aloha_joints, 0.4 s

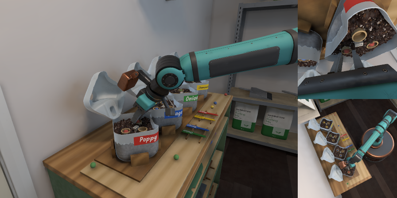R joints -43 0 103 -18 46 33, 619 444 132, 54 19 -82, -33 95 0, 29. Camera 124 787 436, 73 -59 -36, -64 -77 -2
[-0.742, 0.002, 1.790, -0.320, 0.804, 0.569, 0.27]

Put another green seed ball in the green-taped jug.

[-0.746, -0.015, 1.786, -0.317, 0.824, 0.565, 0.27]
